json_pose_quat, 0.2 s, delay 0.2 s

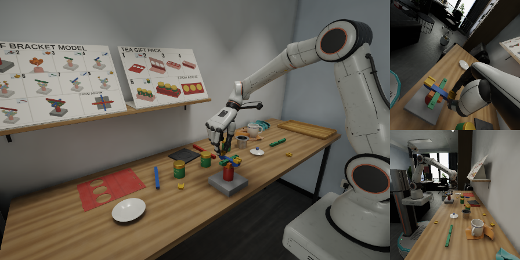R 552 103 158, -2 4 -100, -9 100 4, 10, tips 22 44 176, 23 86 178, 9 64 89, -14 61 80, -31 60 72. Base. Camera -29 634 536, 78 -52 -34, -56 -83 -1
{"arm": {"position": [0.552, 0.103, 0.158], "rotation": [0.008, 0.047, -0.999, -0.018], "gripper": 0.010, "thumb": [0.022, 0.044, 0.176], "index": [0.023, 0.086, 0.178], "middle": [0.009, 0.064, 0.089], "ring": [-0.014, 0.061, 0.080], "little": [-0.031, 0.060, 0.072]}, "base": [0.000, 0.000, 0.000]}

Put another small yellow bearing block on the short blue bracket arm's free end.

{"arm": {"position": [0.552, 0.104, 0.159], "gripper": 0.012, "thumb": [0.022, 0.043, 0.176], "index": [0.023, 0.087, 0.178], "ring": [-0.014, 0.061, 0.079]}}
